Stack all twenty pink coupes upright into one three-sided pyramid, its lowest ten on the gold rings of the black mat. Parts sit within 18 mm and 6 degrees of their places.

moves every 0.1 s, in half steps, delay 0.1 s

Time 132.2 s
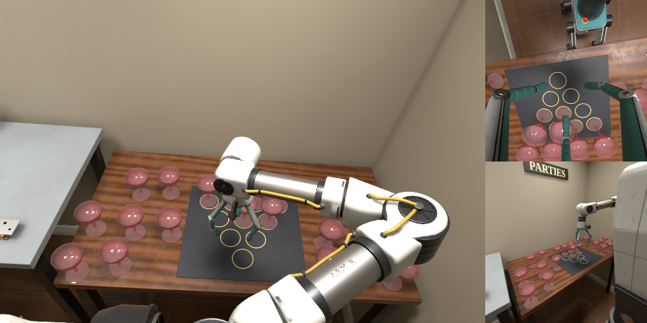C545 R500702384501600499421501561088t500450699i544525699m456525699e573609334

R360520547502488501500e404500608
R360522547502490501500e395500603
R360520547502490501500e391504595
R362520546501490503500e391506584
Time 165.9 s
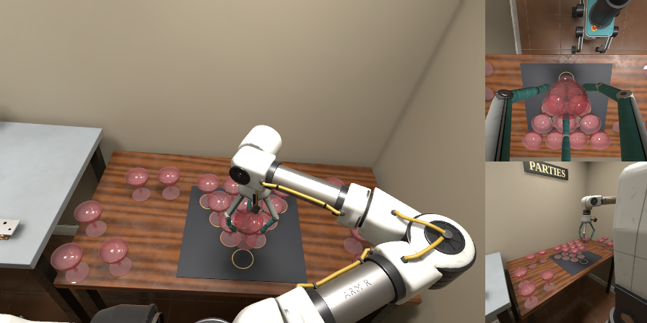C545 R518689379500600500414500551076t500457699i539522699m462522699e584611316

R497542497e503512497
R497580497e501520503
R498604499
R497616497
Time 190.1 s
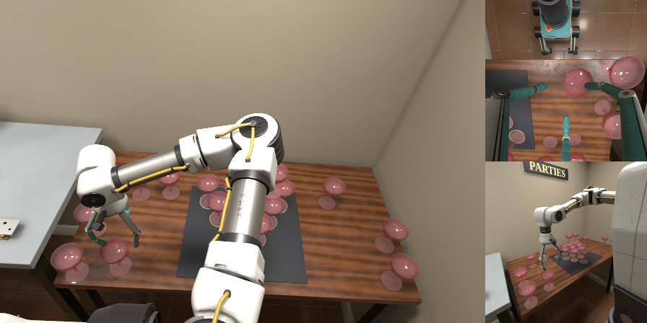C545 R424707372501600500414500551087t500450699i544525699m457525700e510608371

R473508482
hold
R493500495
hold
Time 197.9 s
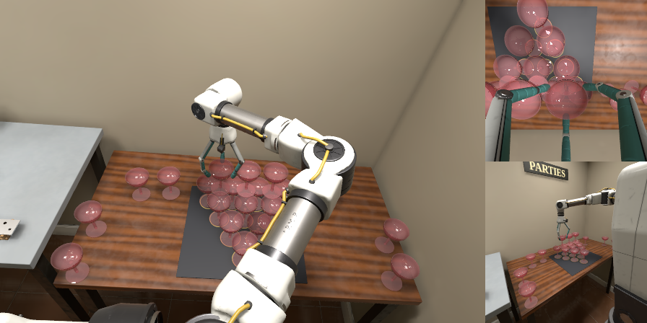C545 R495692432500600500414500551078t500455699i540523700m461522700e548607357

R497448497i504502500
R485420495i502501500
R467398490e484454498
R431408479e468452507
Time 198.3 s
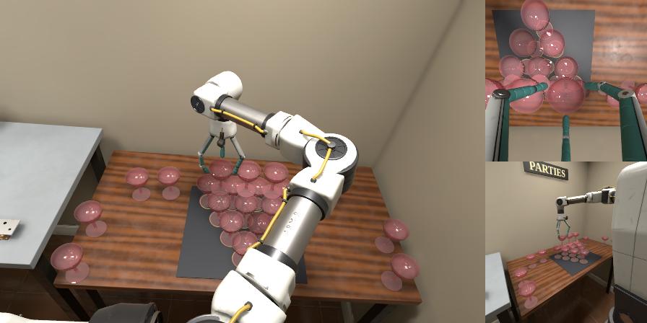C545 R494683432500600500414500551088t500450699i544525700m457525700e547603356

R396436469e453460517
R371476462
R361502461
R359522460
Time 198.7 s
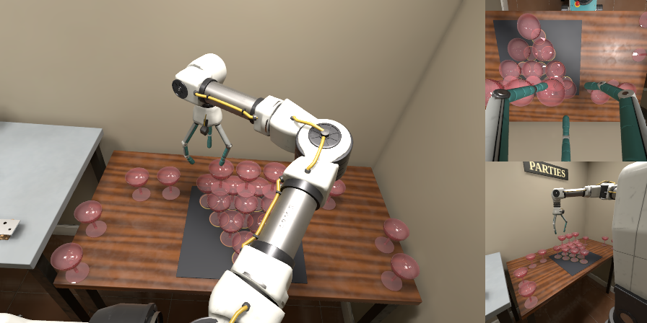C545 R479674428500600500414500551088t500450699i544525700m456525700e539598360

R359532460e430510534
R362540459e424510534
R362546459e420514533
R364550459e419518530
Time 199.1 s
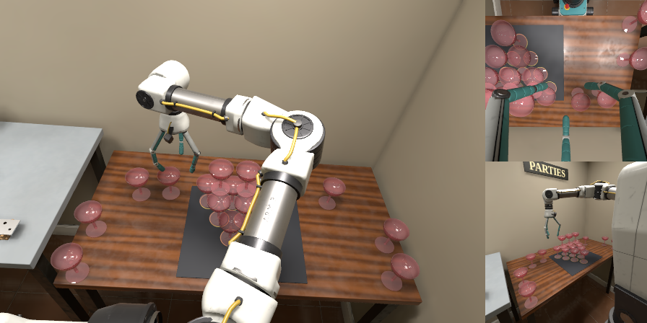C545 R457679421501600500414500551088t500450699i544525700m456525700e526599365

R364552459e413524530
R366554460e407526528
R366556460e406530524
R367558463e396532522
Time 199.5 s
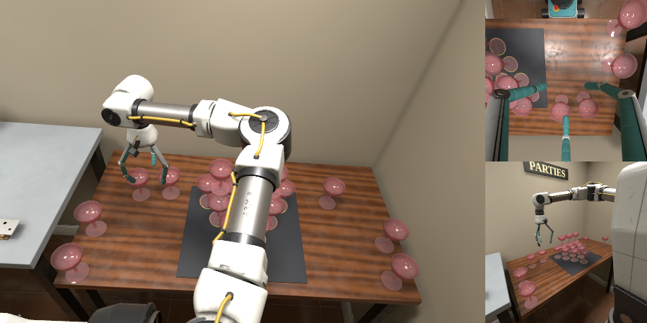C545 R432689414501600500414500551088t500450699i544525700m456525700e511602370

R367560461
R367560461
R367560461
R371558462e389542501
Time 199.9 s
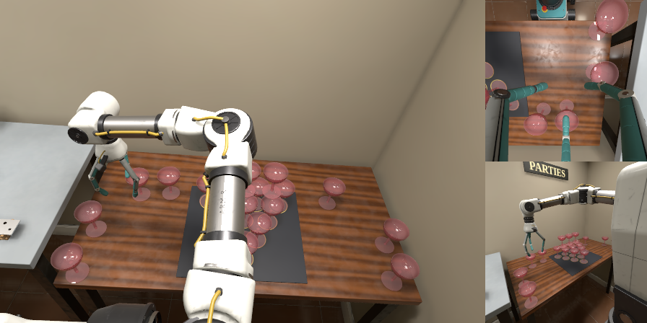C545 R414698409501600500414501551088t500450699i544525700m456525700e494608372

R376556462e389540494
R394546468
R418534475
R446522485
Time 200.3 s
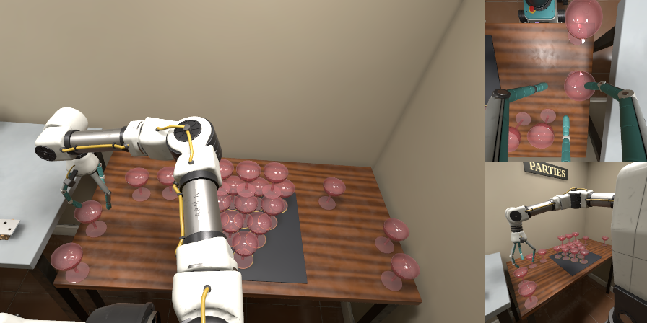C545 R395706404501600500414501551088t500450699i544525700m456525700e477614371

R470512489
R485504495
hold
hold
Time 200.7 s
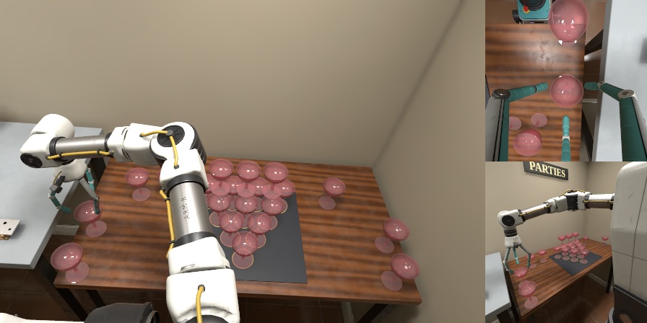C545 R390709402500600500414500551088t500450699i544525700m456525700e474616370

R499498497
hold
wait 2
R501520498
R501540498
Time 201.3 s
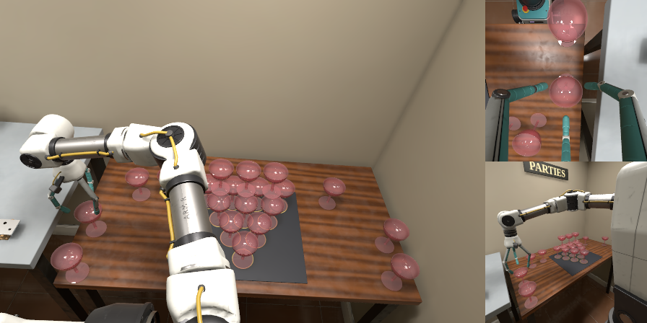C545 R390709402500600500414500551088t500450699i544525700m456525700e474616370

R501554498
R499552497
R499540497e492522499
R499528497
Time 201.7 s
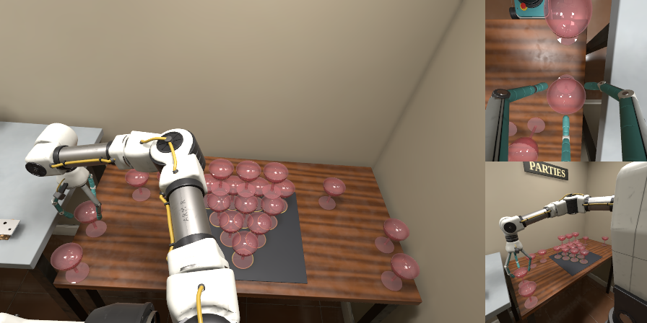C545 R390718402500600500414500551088t500450699i544525700m456525700e473621370

hold
hold
R499500497
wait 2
Rt500505500i496498500m504498500
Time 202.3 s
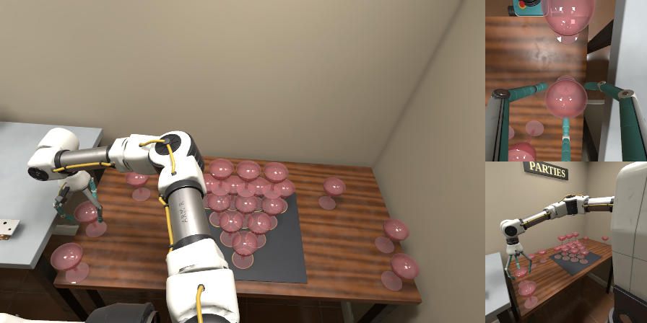C545 R390720402500600500414500551088t500450699i544525700m456525700e473622370

hold
Rt500505500i496498500m504498500
Rt500504500i496497500m504498500
Ri495497499m505497499
Rt500504499i495497499m505497499
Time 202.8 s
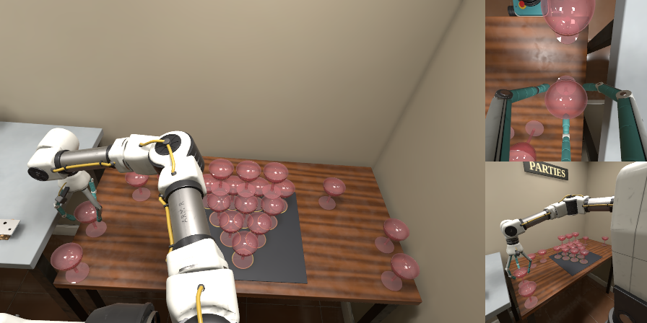C545 R390720402500600500414500551075t500456699i538522700m462522700e473622370

R503486499t500505499i495497499m506497499
R511462498
R530434500t500504500
R557408501i495497499e565442509
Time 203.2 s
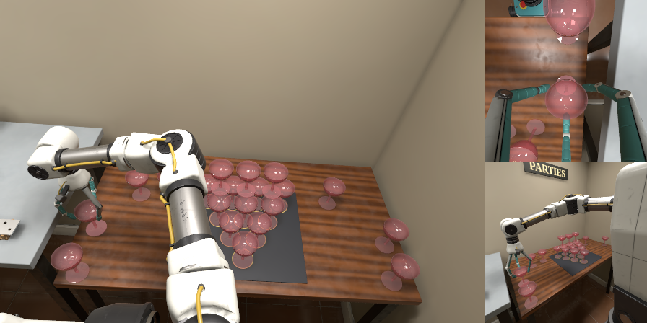C545 R392714403500600500414500551074t500457699i538522699m463522699e475619371

R582396502e588434508
R602394505e606428506
R613400505e616432497
R621406505
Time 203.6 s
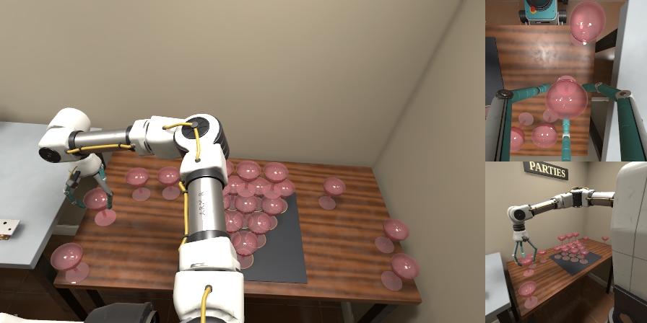C545 R406700404500600501414499551074t500457699i538522699m463522699e491608372

R624410504
R628418504
R630422504e618460474
R632426505m504496500e616460467
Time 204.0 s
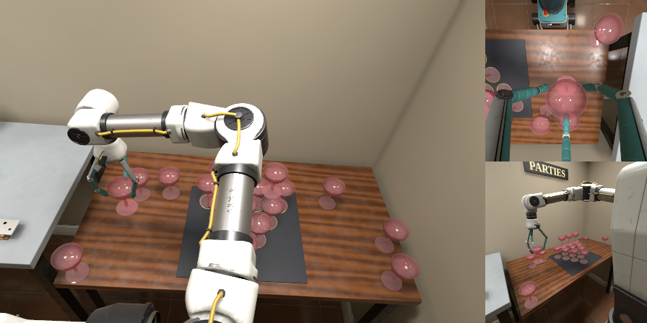C545 R427686405500600501414499551074t500457699i538522699m463522699e511600369

R632430505e614466462
R634434506e611472457
R636436506e608480454
R638438507e606482449
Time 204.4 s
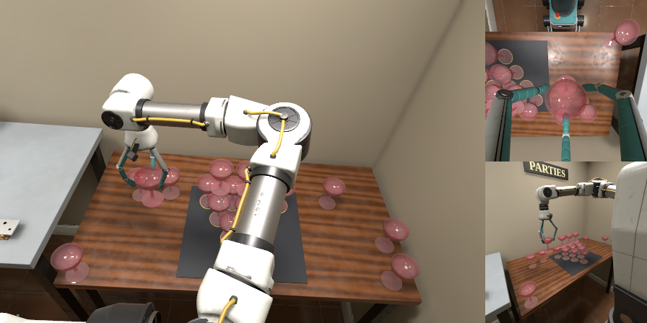C545 R449676406499600500414499551074t500457699i537522699m462521700e530594363

R638442505e603488446
R640446506e597492443
R640450506e593500442
R642454507e587502440
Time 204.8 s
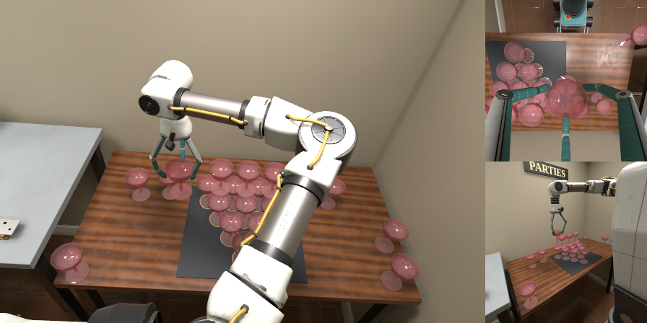C545 R472667408500600500414499551074t500457699i537522699m462521700e546593354

R643458505e584506439
R645462505i496497500m506497499e580510437
R647468506e573512439
R646476508e568518440
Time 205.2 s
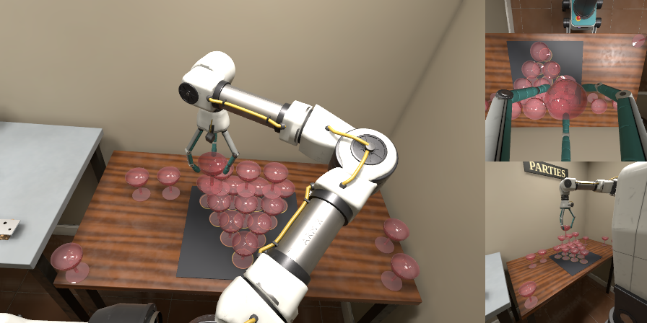C545 R495661410499600500414499551074t500457699i538522700m463522699e560594344

R647484506e563522442
R645494505e558528446
R630500504e547522453
R607506504
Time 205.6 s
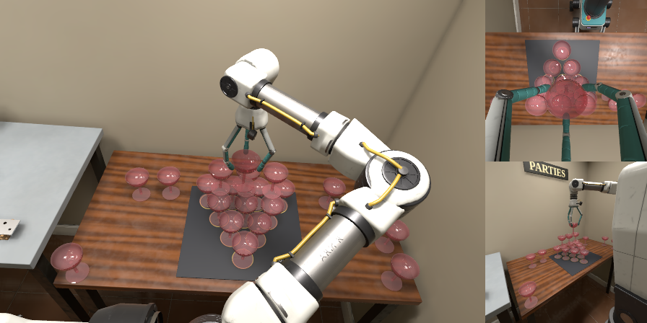C545 R521660411499600500414499551074t500457699i538522700m463522699e569597335

R576506502
R544504501
R522502499
hold
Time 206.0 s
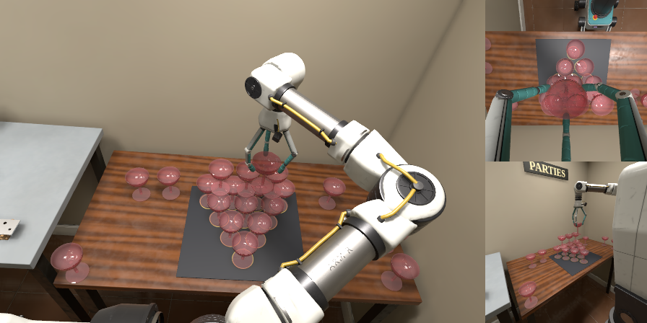C545 R529661412500600500414500551074t500457699i538522700m463522699e572599331

hold
R499496497
hold
hold
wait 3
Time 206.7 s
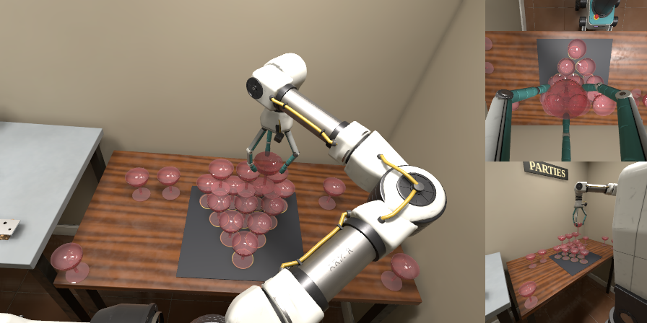C545 R529661412500600500414500551074t500457699i538522700m463522699e573599331

hold
R497496497
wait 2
R497516497
R497542497
R497580497
R499606497
R499614497e511544500
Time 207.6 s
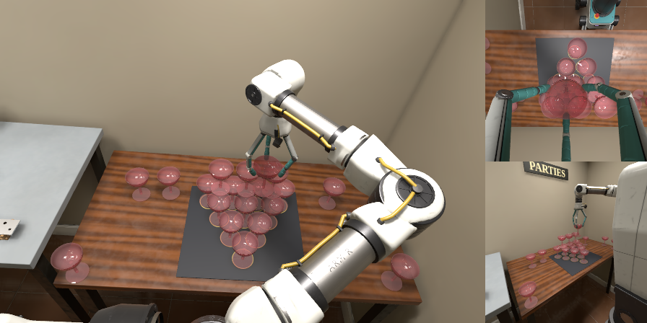C545 R529669412500600500414500551074t500457699i538522700m463522699e574604331

R497610497e508540501
R497590497e506532500
R497568497e504524501
R497542497
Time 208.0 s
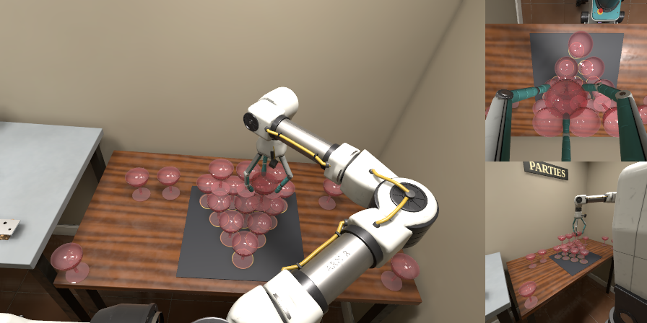C545 R529688412500600500414500551074t500457699i538522700m463522699e575609332

R497524497
Rm504496499
hold
hold
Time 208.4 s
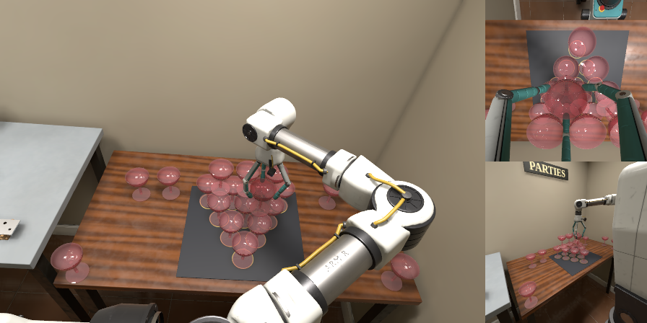C545 R529692412500600500414500551074t500457699i538522700m462521699e575610332

hold
R498498499t500503500i497498500m504498500
Rt500501500i499499500m501499500
Rt500499500i501500500m499500500
Ri501501500m499500500
R497490497t500498500i502501500m498501500
R499482497t500497500i502501500m498501500
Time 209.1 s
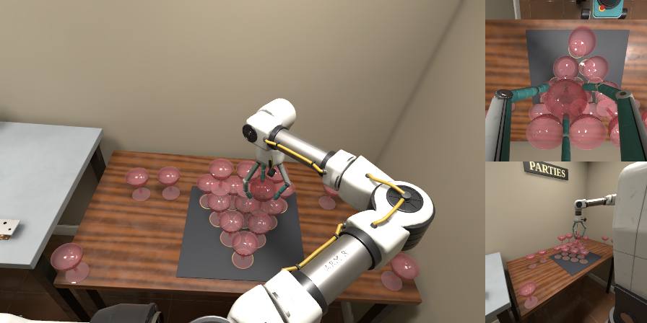C545 R529692412500600500414500551078t500455699i539522700m461522699e575610332

R497466497t500495500i505503500m496503500
R499450496i504502500
R508420495
R524398487t500499500
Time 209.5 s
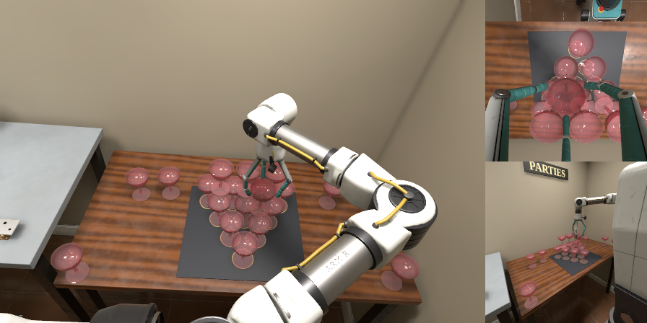C545 R530683412500600500414500551087t500450699i544525700m457525699e575608331

R556406474e521476459
R590434458m499500500
R614472448
R627500444
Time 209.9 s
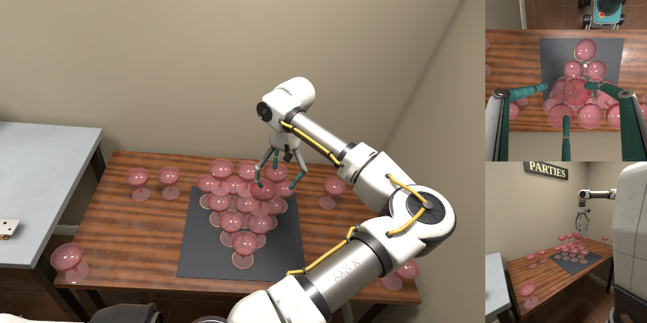C545 R542673407500600500414500551088t500450699i544525700m457525699e580606322

R629520442
R629532442
R627540442e535538421
R627544444e530534424
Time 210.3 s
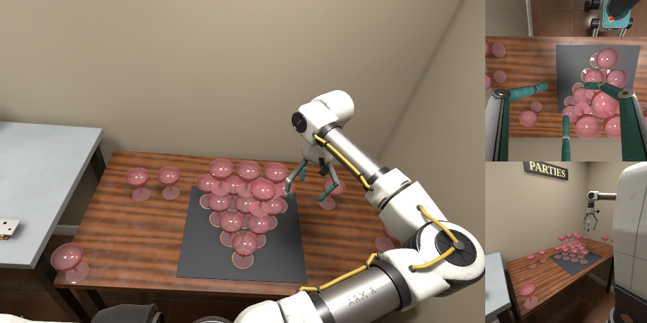C545 R566679397500600500414500551088t500450699i544525700m456525699e587612309

R627548444e524532428
R624550445e520530433
R624552445
R624550445
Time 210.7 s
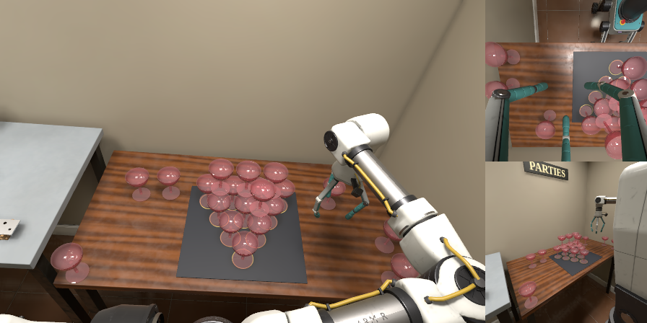C545 R584686390499600500414499551088t500450699i544525700m456525699e591617297

R625552443
R624552445
R624554445
R624552445
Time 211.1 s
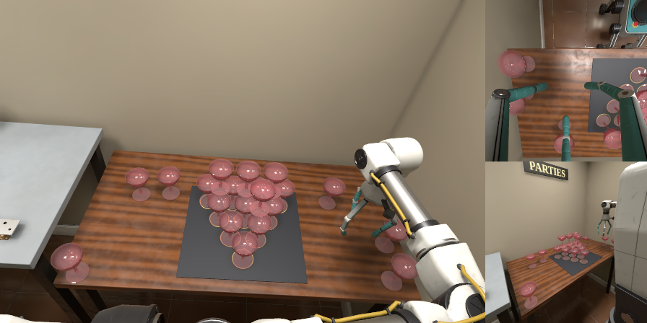C545 R604695381499600500414499551088t500450699i544525700m456525699e592622289

R624552445
R625548443
R621546446
R617540446
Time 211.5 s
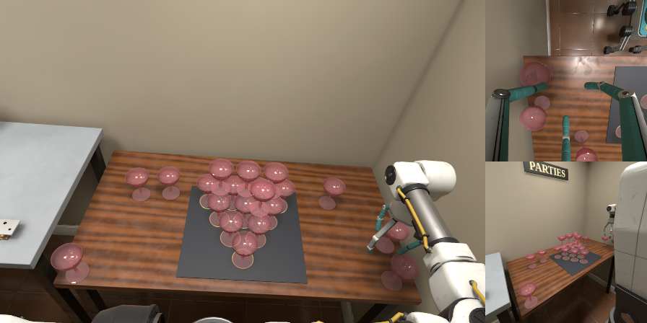C545 R627704372499600500414499551088t500450699i544525700m456525699e593623286

R599532455
R577522464
R549512475
R527504484
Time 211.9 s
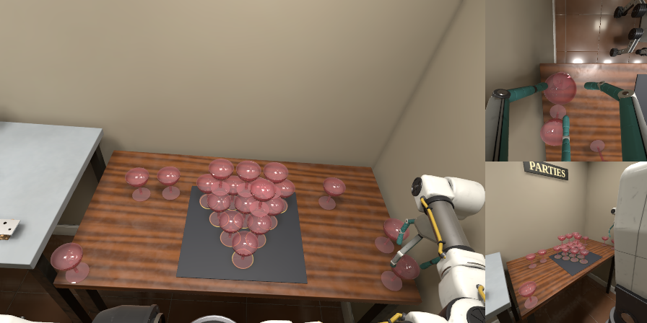C545 R639708367499600500414499551088t500450699i544525700m456525699e593624286

hold
hold
hold
hold
R497518497
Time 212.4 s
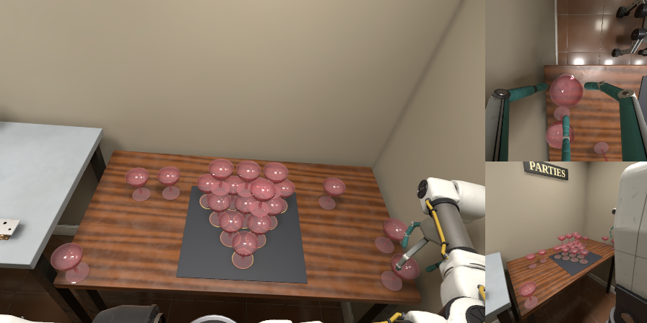C545 R641709366500600500414500551088t500450699i544525700m456525699e593624287

R497538497
R499552497
R498550499
R497538497
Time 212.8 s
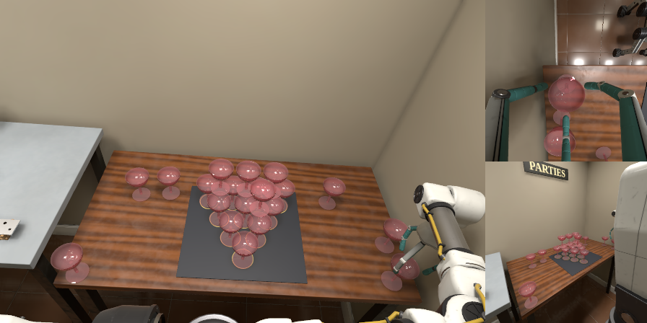C545 R641716366500600500414500551088t500450699i544525700m456525699e592624288

R497526497
hold
R497504497
hold
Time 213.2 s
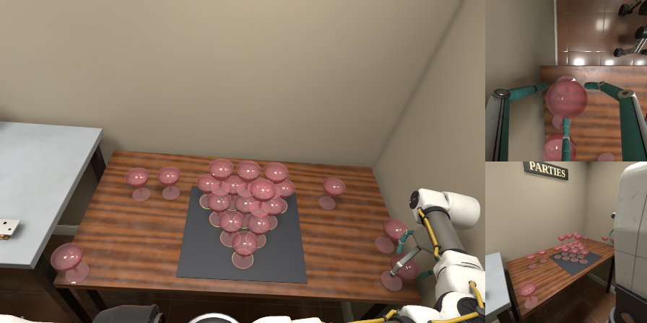C545 R641720366500600500414500551088t500450699i544525700m456525699e592625289

hold
hold
Rt500505500i496498500m504498500
hold
Rt500505500i496498500m504498500
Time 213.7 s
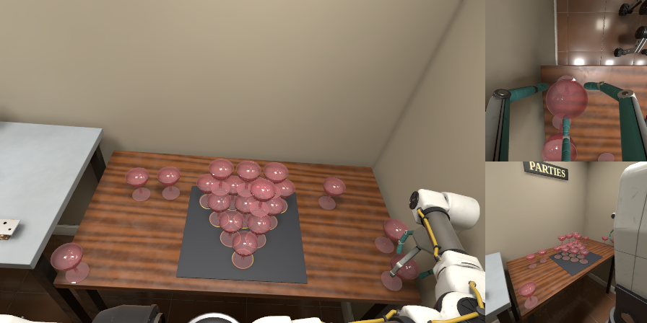C545 R641720366500600500414500551080t500454699i540523700m460523699e592625289

Rt500504500i495498500m504498500
Rt500504499i495497499m505497499
Rt500504499i494497499m505497499
Rt500504500i494497499m506497500
hold
R492484499
R482466502m505497499
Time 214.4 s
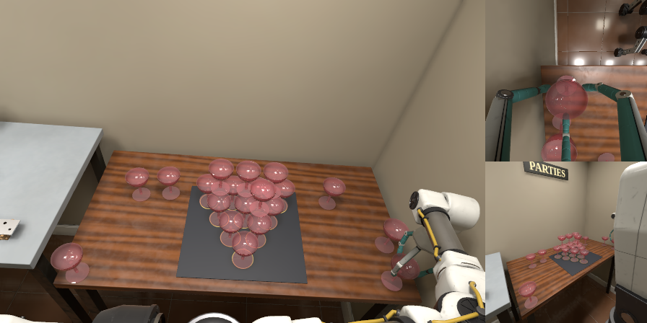C545 R641720366500600500414500551074t500458699i538522699m462522700e592625289

R465440509
R441416517
R421400525
R407396528
